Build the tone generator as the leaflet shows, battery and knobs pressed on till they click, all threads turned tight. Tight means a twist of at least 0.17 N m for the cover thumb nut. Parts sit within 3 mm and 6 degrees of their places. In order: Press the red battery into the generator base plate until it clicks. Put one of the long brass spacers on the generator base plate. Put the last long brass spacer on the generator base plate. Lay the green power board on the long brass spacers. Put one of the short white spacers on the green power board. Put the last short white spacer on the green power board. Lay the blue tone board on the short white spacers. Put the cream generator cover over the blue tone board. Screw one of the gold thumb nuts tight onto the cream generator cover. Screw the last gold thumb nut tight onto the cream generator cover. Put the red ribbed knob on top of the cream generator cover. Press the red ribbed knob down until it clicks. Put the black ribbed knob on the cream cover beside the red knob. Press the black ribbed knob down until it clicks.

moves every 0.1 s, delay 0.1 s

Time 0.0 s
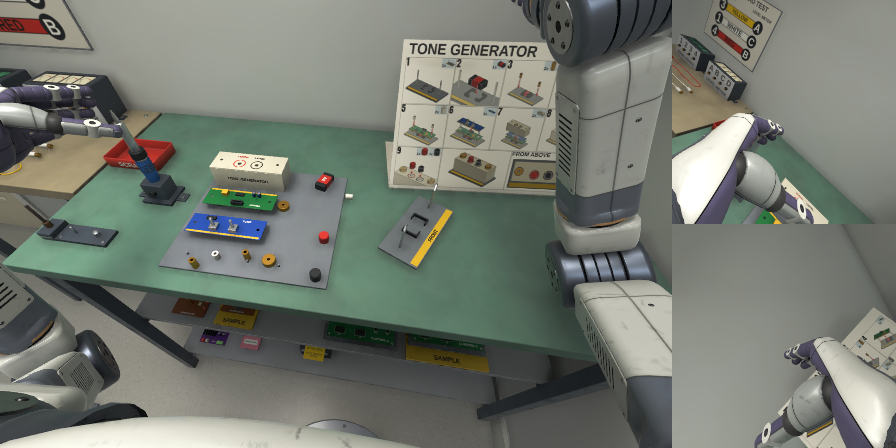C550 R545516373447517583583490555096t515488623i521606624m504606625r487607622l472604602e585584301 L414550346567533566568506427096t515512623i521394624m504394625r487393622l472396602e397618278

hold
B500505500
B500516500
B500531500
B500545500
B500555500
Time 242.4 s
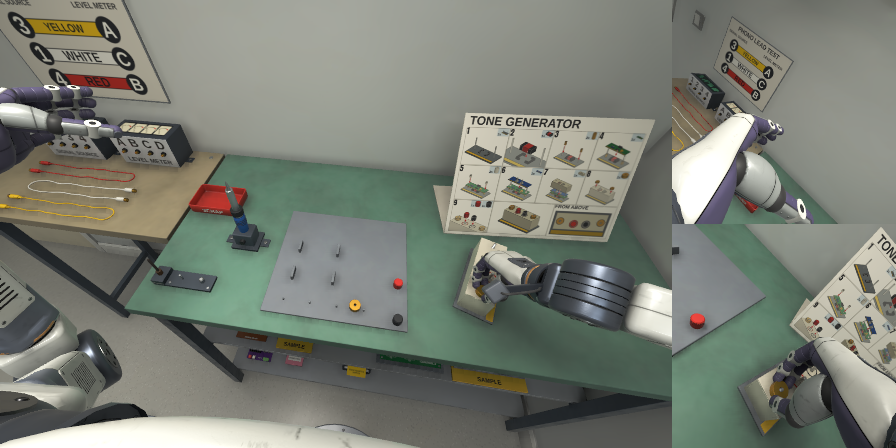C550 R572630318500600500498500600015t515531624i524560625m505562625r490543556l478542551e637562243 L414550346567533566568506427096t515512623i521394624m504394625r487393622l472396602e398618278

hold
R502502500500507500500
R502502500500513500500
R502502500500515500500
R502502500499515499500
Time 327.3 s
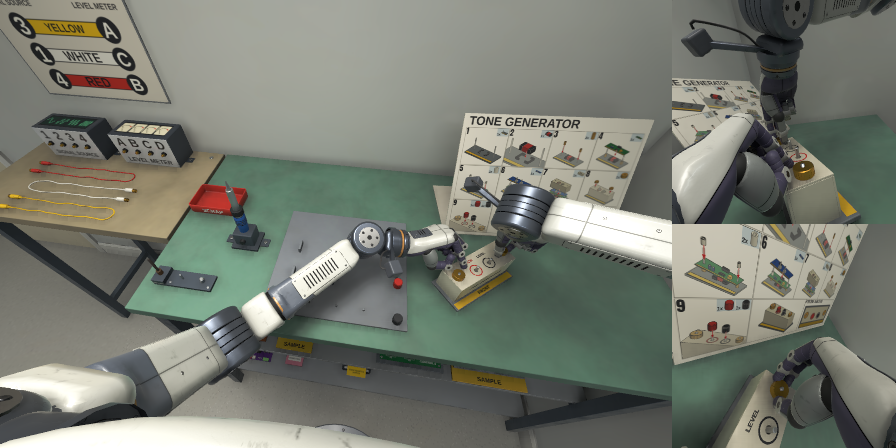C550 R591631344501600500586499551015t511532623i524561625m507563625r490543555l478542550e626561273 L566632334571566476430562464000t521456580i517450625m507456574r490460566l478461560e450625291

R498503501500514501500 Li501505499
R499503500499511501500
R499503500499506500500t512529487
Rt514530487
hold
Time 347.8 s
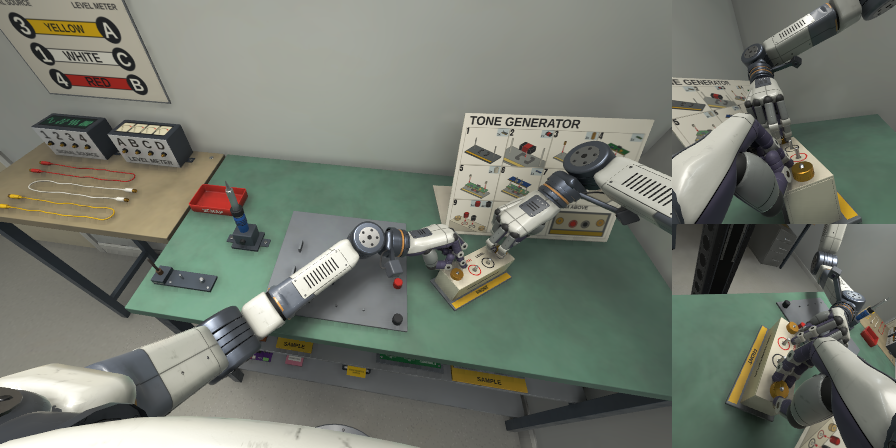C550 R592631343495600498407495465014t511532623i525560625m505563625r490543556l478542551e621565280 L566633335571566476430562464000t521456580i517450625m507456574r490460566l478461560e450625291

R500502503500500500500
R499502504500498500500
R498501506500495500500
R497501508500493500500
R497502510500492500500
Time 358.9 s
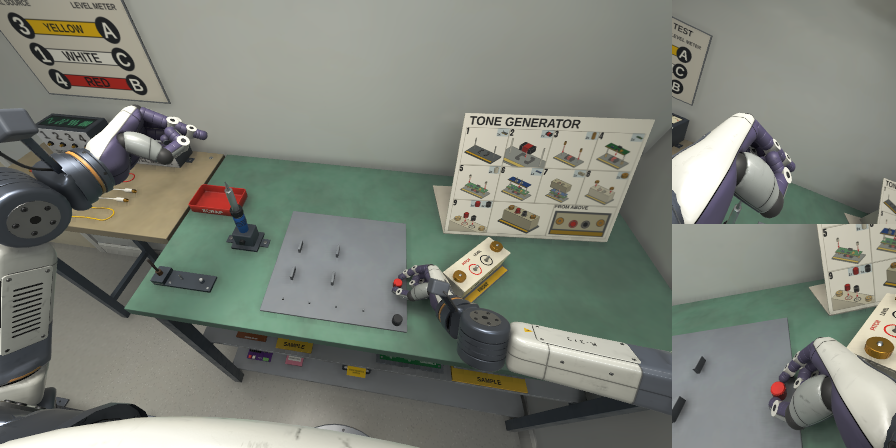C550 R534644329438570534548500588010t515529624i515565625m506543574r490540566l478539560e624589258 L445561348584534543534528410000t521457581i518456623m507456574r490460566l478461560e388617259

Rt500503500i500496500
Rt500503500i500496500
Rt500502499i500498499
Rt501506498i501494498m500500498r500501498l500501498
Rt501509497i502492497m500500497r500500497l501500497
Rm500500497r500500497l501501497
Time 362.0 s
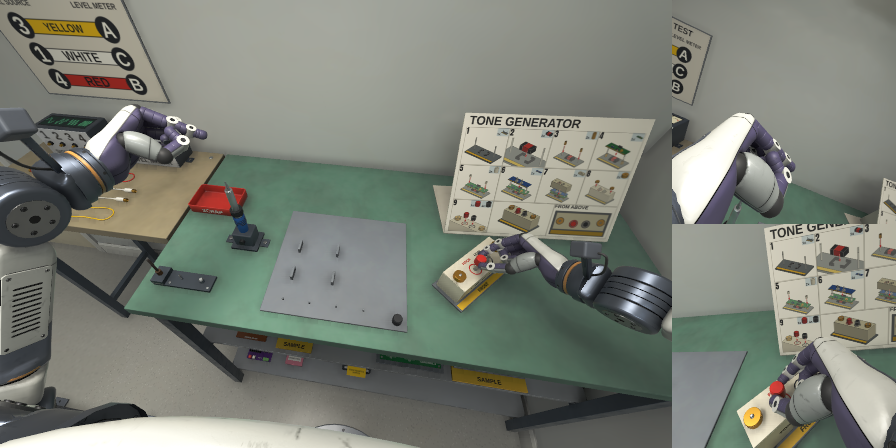C550 R575624332433570524533500594006t515532624i516562626m507544566r490542559l478541553e638560231 L445561348584534543534528410000t521457581i518456623m507456574r490460566l478461560e388617259

R501505500
R500506500
R500506500
hold
R500502500
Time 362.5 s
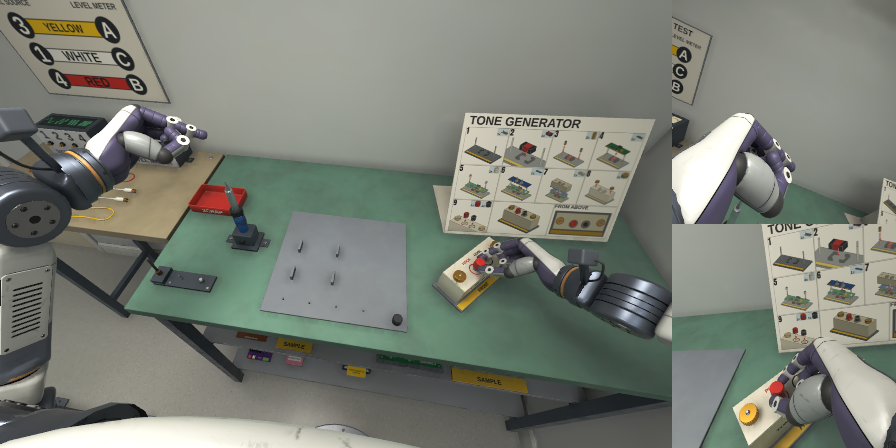C550 R575627331432569524533500595006t516532624i516562626m507544566r490542559l478541553e638561231 L445561348584534543534528410000t521457581i518456623m507456574r490460566l478461560e388617259

hold
hold
hold
R500503500
R500505500
R500505500
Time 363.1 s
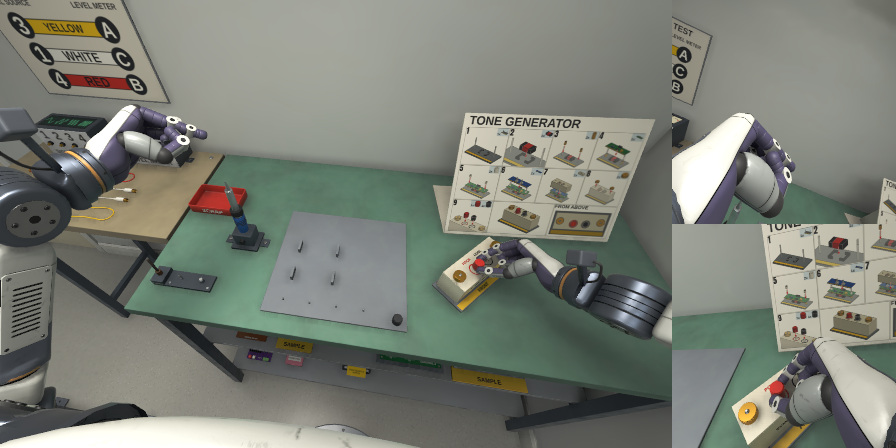C550 R575628332432569524533500595006t516532624i516562626m507544566r490542559l478541553e638562232 L445561348584534543534528410000t521457581i518456623m507456574r490460566l478461560e388617259

R500504500
hold
hold
hold
Rt500502499i500497499
Rt500499500i500499500
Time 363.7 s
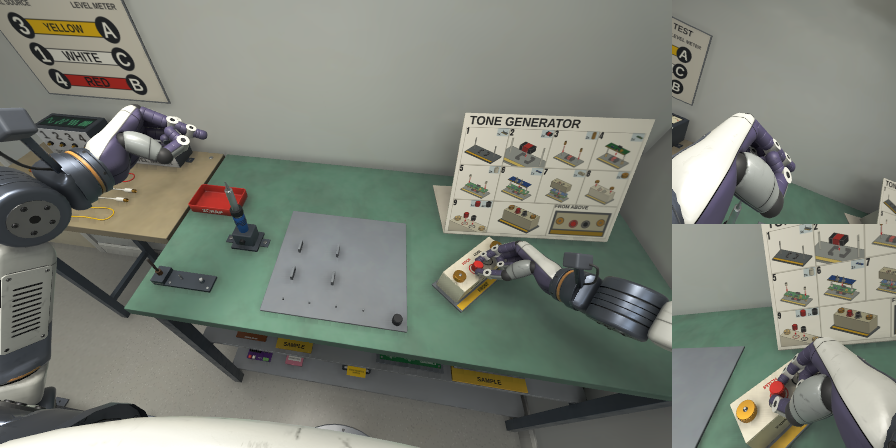C550 R575630332432569524533499595006t516532624i516562626m507544566r490542559l478541553e638563232 L445561348584534543534528410000t521457581i518456623m507456574r490460566l478461560e388617259

Rt500498500i500502500
Rt500496500i500504500
Rt500494500i500507500m500500502r500500502l500500501
Rr500500503l500499504
Ri500503500m500500502r500501503
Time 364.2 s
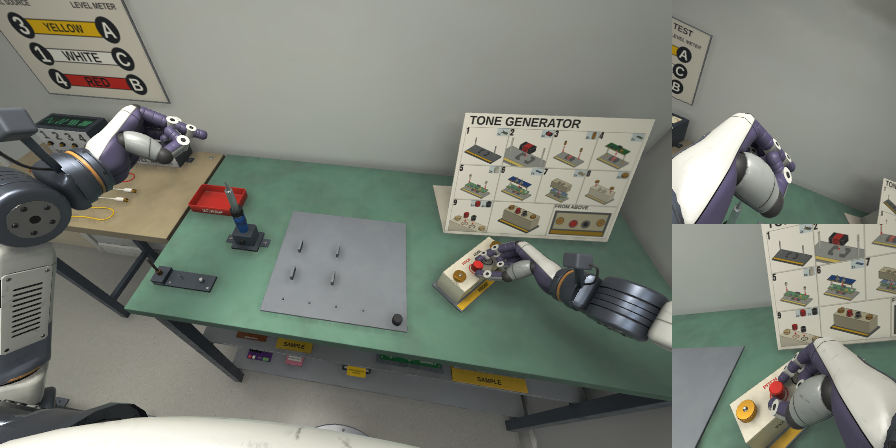C550 R575630331432569524533499595013t515527625i516567626m507544567r490542559l478541554e638563232 L445561348584534543534528410000t521457581i518456623m507456574r490460566l478461560e388617259

Rm500500506r500500502l500500502
R500499500r500500502l500500502
R500497500m500499503
R500494500m500500502r500500502
R500493500r500499501l501500501
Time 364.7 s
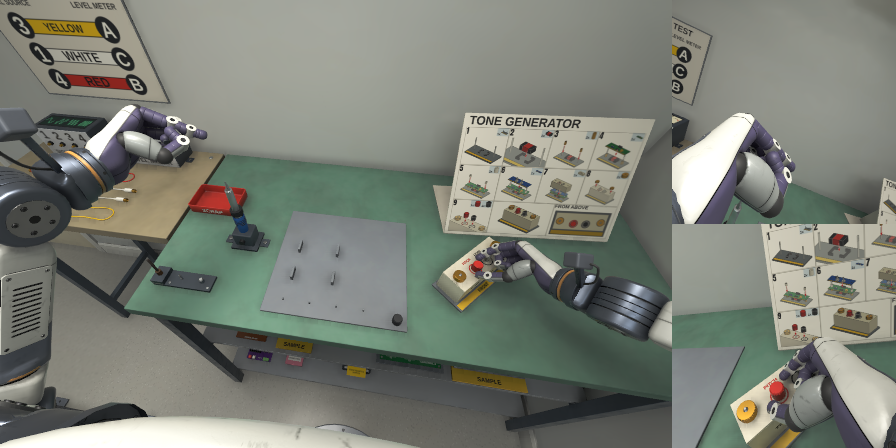C550 R575629332432569524533500595017t515524625i516570626m507543573r490542564l478540558e638562232 L445561348584534543534528410000t521457581i518456623m507456574r490460566l478461560e388617259

R500492501r500499501l501499501
R500492502r500499501
R500494502
Ri499499500r500499501
R500499500
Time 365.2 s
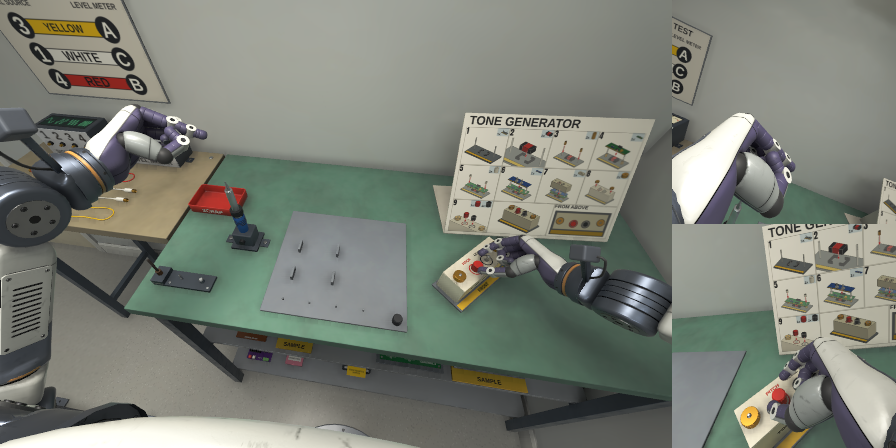C550 R575625332432569524533500594017t515524625i516570626m507543574r490541565l479539559e638561232 L445561348584534543534528410000t521457581i518456623m507456574r490460566l478461560e388617259

hold
hold
Rt500505500i501493500
hold
Rt500505500i501493500
Rt499505500i500493500
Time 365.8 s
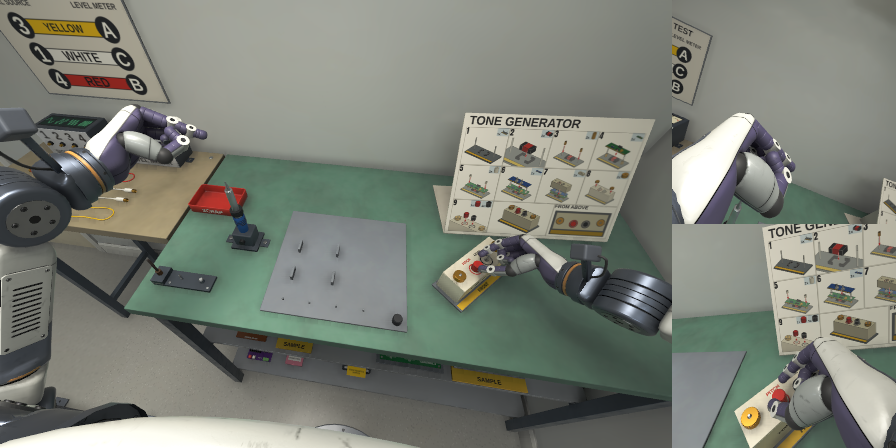C550 R575625332432569524533499595011t515528625i516564626m507543574r490540566l479539559e638561231 L445561348584534543534528410000t521457581i518456623m507456574r490460566l478461560e388617259

Ri500493500
Rt500505500i501493500
Rt500505500i501493499
Rt500505500
Rt500505500
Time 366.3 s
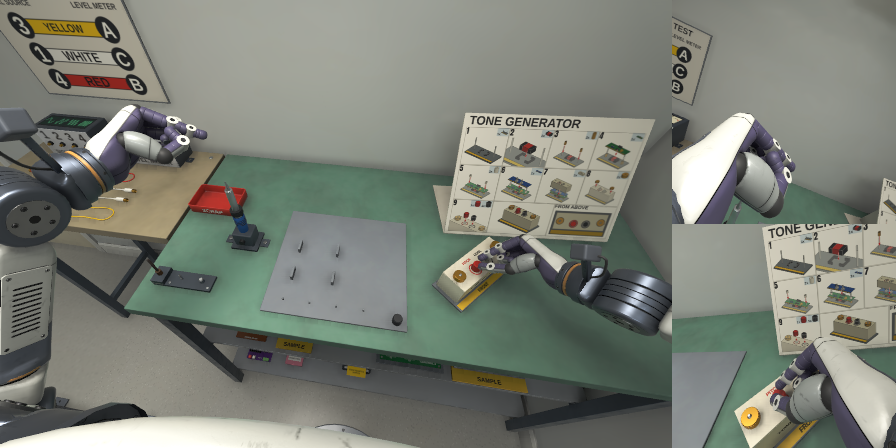C550 R575625332432569524533499595000t515535625i517554626m507543574r490540566l479539559e638561231 L445561348584534543534528410000t521457581i518456623m507456574r490460566l478461560e388617259

R500501500t500505500
R500503500t500506500i500499500
R500504500t501506498i501494498m500500499
R500506501t500505498i501494498m500500497r500500497l500500498
R500508501t501509496i502490497
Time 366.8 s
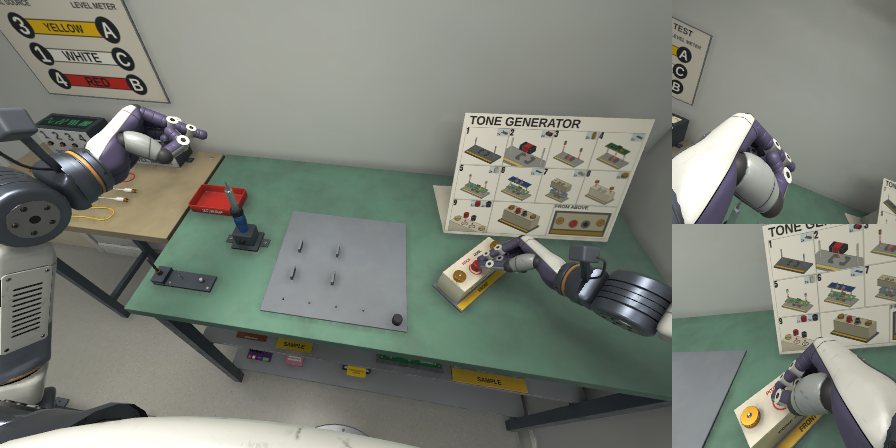C550 R575626332432569524533499595000t515539625i517552626m507543574r490540566l479539559e638561232 L445561348584534543534528410000t521457581i518456623m507456574r490460566l478461560e388617259

R500511500t501511496i502491497m500500497r500500497l501500497
R500513500t500513495i501490496m500500497r500501497
R500515501i501489495m500500497l501501498
R499518501t500515495i501488495m500500497r500501498l500501498
R500521500t501517494i502488495r500501498
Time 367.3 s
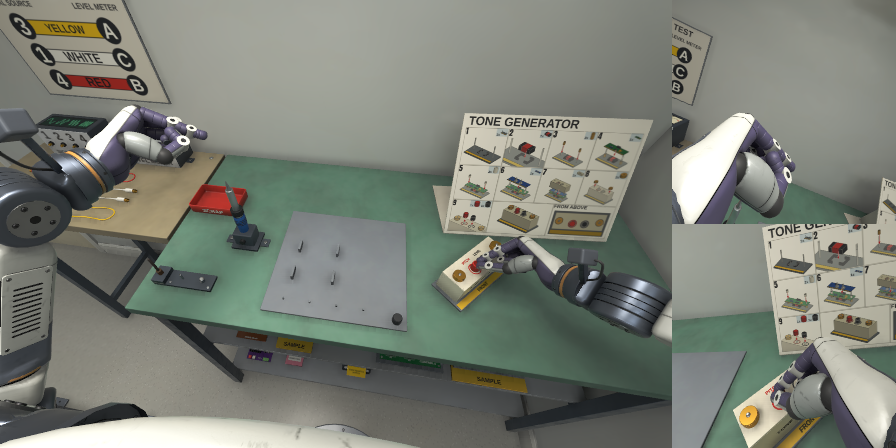C550 R576627333432568525532498595000t516537625i517549625m507544569r490541561l479540556e638562233 L445561348584534543534528410000t521457581i518456623m507456574r490460566l478461560e388617260

R500522500t501519493i502487494m500501498r500501498l500501498
R499521500
R498513501t499520492i500486493m500501498r500501498
R497502504t495519493i494485493l500500499e500496506
R498497504t496519493i496482492m500500498r499501498l500500499
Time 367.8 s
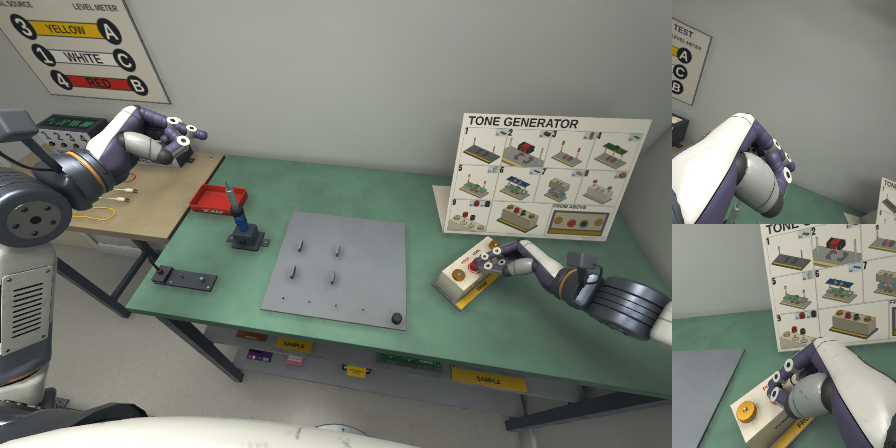C549 R576628332431568525532499595000t522540624i524550625m507545566r490542559l479541553e638563233 L445561349584534543534529410000t521457581i518456623m507456574r490460566l478461560e388617260

R501497502t501521492i501480491l500501499
R502498501t502522491i503481490l500501499
Rm500500499r500500499
Rl500500499
hold
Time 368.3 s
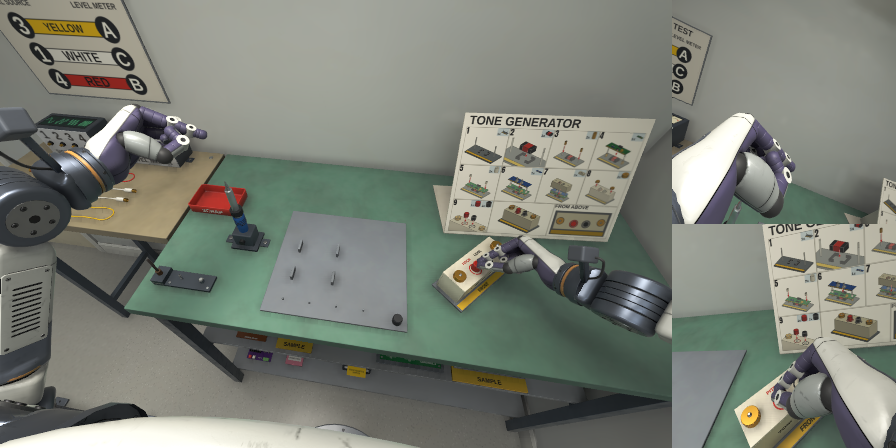C550 R575626332432569524533500595000t515539625i517548624m507545564r490543557l478542552e638560232 L445561348584534543534528410000t521457581i518456623m507456574r490460566l478461560e387617259

Ri504482491
hold
R501499500
R501496500t502513494i502491496m500500502r500500502l500499501
R499492500t500496498i499509500m500499507r500498506l501499503
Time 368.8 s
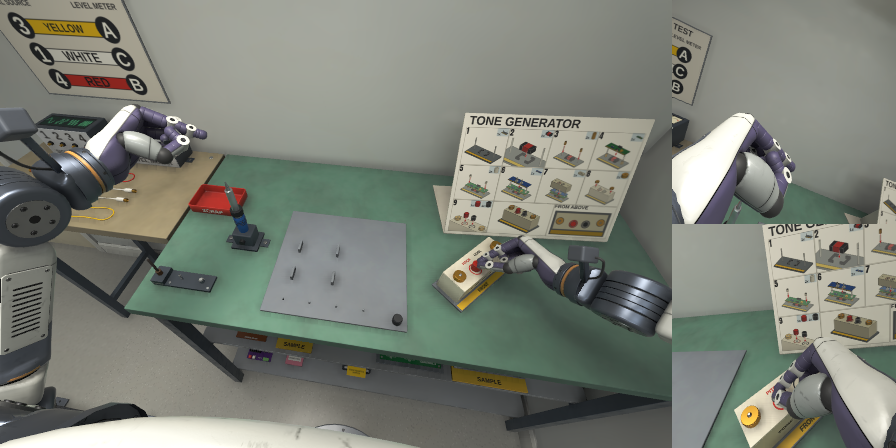C550 R575626332432569524533500595000t515539624i517548624m507545563r490543556l478542551e638560232 L445561348584534543534528410000t521457581i518456623m507456574r490460566l478461560e388617259

R492488495500499500500t500484500i498521501m500499509l501498507
R484486490500497501500t500483501i498521501r500499507
R472489482500492502500m499500504
R463494477500488503500i499505500r500500502l500500502
R456498472500486503500r500500501
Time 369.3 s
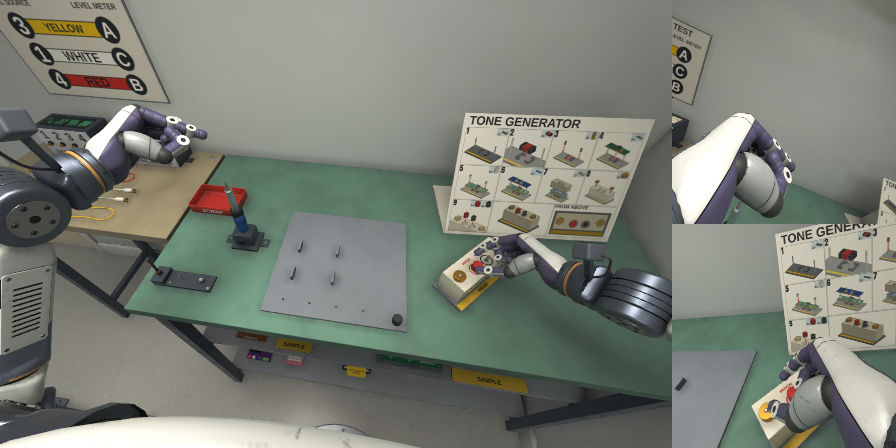C550 R569621328430569520528500596018t515524624i516570626m506544573r490541565l478540558e638558230 L445561348584534543534528410000t521457581i518456623m507456574r490460566l478461560e388617259

R454502471500486503500m500500501
R454508471500485503500t500501500
R457515474500486503500t500501500
R466525479500490502500
R478531486500495501500
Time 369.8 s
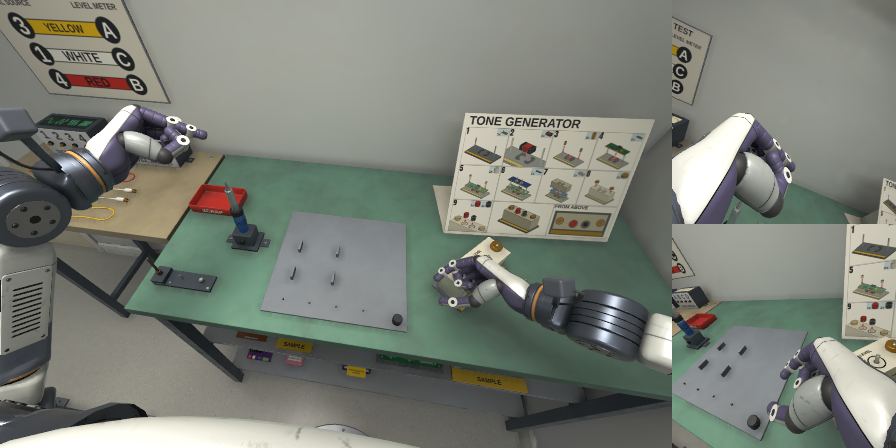C550 R546623313424565502503500600019t515523624i515572626m506543574r490541566l478540559e638562235 L445561348584534543534528410000t521457581i518456623m507456574r490460566l478461560e388617259

R489529493
R497522498
R500512499
R500505500500500500500
hold
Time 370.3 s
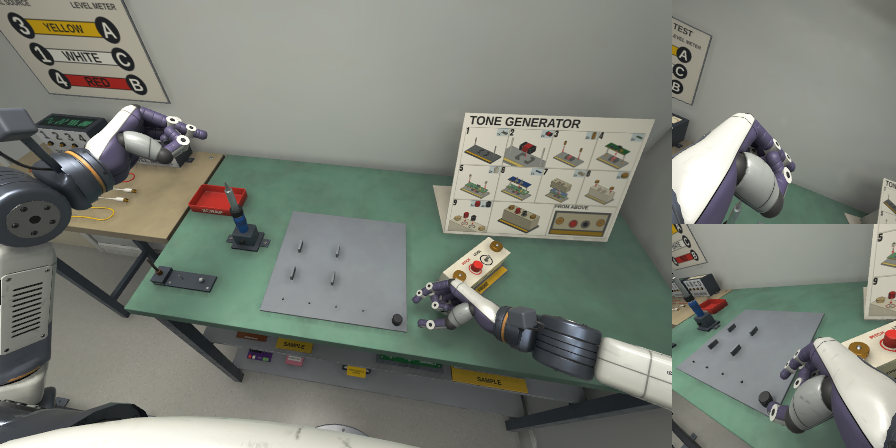C550 R540635309423564499498500600019t515523624i515572626m506543574r490541566l478540559e635573237 L445561348584534543534528410000t521457581i518456623m507456574r490460566l478461560e388617259

hold
hold
R497504500
R493508500
R489512500
R487514500
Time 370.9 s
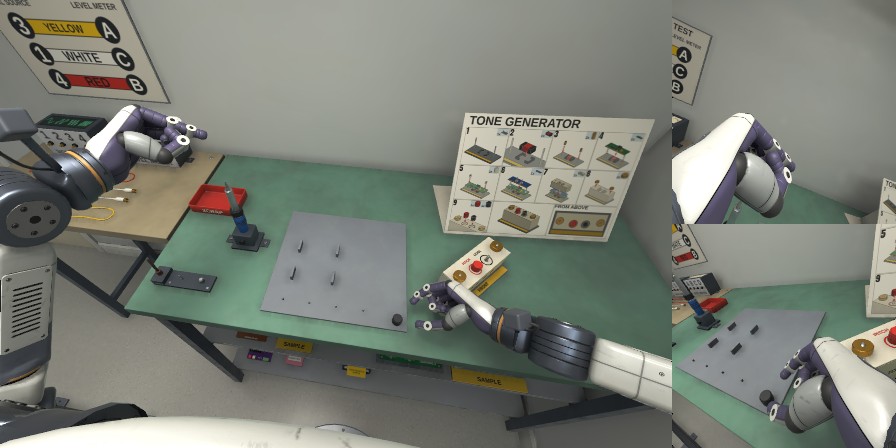C550 R538637309423564498498500600019t515523624i515572626m506543574r490541566l478540559e635575238 L445561348584534543534528410000t521457581i518456623m507456574r490460566l478461560e388617259

R486515500
R487513500
R490510500
R494507500
hold
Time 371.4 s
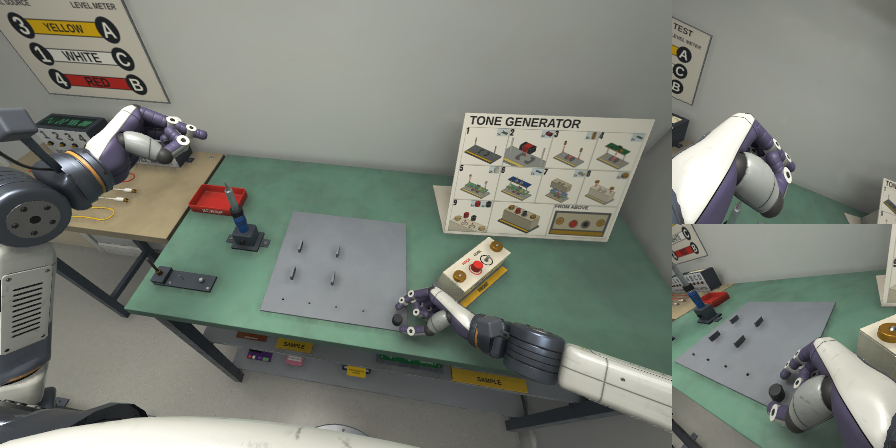C550 R532643309423564498498500600019t515523624i515572626m506543574r490541566l478540559e631584240 L445561348584534543534528410000t521457581i518456623m507456574r490460566l478461560e388617259

R499501500
hold
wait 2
Rt500504500i500496500
hold
Rt500504500i500496500
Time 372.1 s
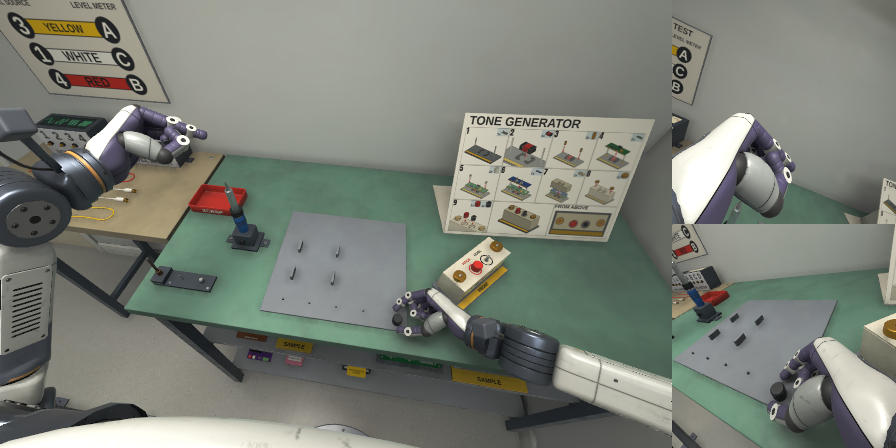C550 R531644309423564499498500600016t515525624i515570626m506543574r490541566l478540559e631585240 L445561348584534543534528410000t521457581i518456623m507456574r490460566l478461560e388617259

Rt500504500i500495500
hold
Rt500504500i500495500
Rt500503500i501495500
Rt500504500i501495500
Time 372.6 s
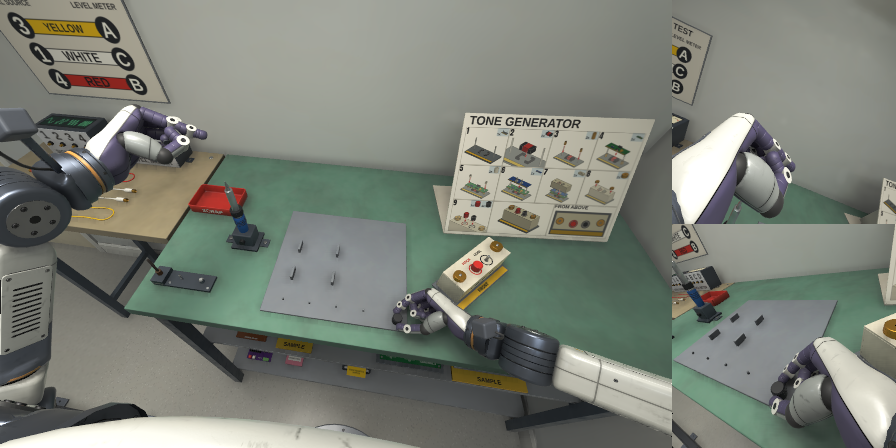C550 R531644309423564499498500600008t515531624i515564626m506543574r490541566l478540559e631585240 L445561348584534543534528410000t521457581i518456623m507456574r490460566l478461560e388617259

Rt500502499i500497499
Rt500506498i500493497m500500498r500500499l501500499
Rt501510497i501489496m500500497r500500497l501500497
Rt501511497m500500497
R500498500m500500497r500500497l501500497
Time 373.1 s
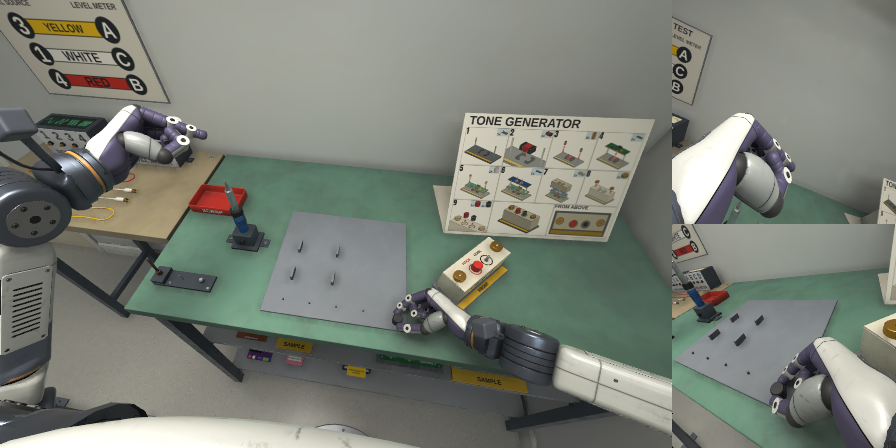C550 R531644309423564499498500600006t515531624i515561625m506544572r490541564l479540557e631585240 L445561348584534543534528410000t521457581i518456623m507456574r490460566l478461560e388617259

R500494500t501511497i502490497m500500497r500500497e503493503
R502486501m500500497l500500498
R506478503m500500497r500500497l500500498
R514473508500501500500
R525469514500502500500m500500497r500501497l500501498
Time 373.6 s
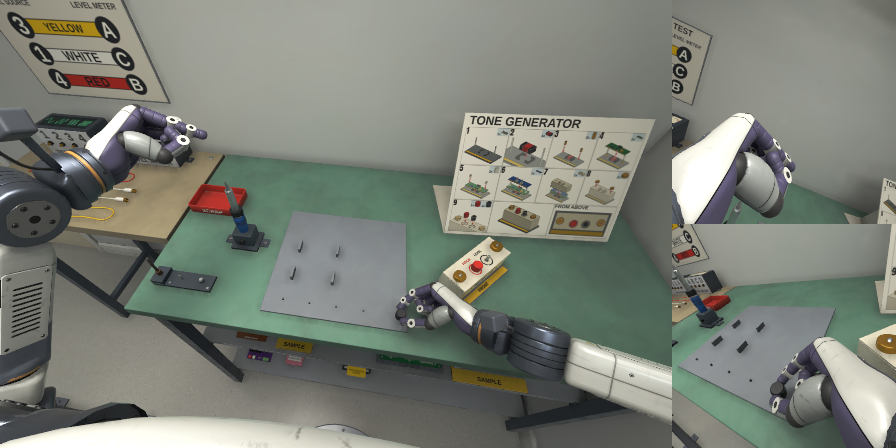C550 R533637310423564499499500600006t515532624i516561625m506544568r490540560l479540554e633580241 L445561348584534543534528410000t521457581i518456623m507456574r490460566l478461560e388617259

R533470518500503500500
R538473521500504500500m500500497r500501498l500501498
R536479520500504500500
R527484515
R520489512500502500500t502511497m500501498r500501499l500501499e502483498
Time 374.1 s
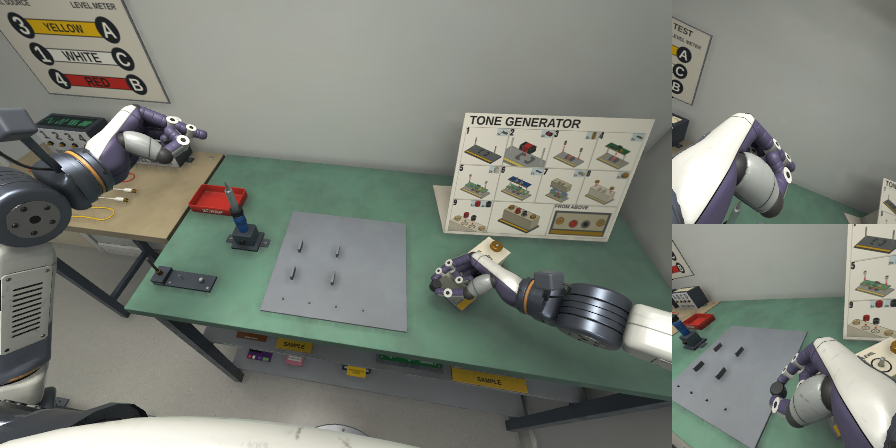C550 R550624319424564503505500600006t515532624i516561625m506544564r490541557l478541551e637562239 L445561348584534543534528410000t521457581i518456623m507456574r490460566l478461560e388617259

R518491511e502484499
R518492509e501482502 Le500500500
R518491511500502500500e500483502 Le500501500
R518493511500503500500e501493497
R517493509
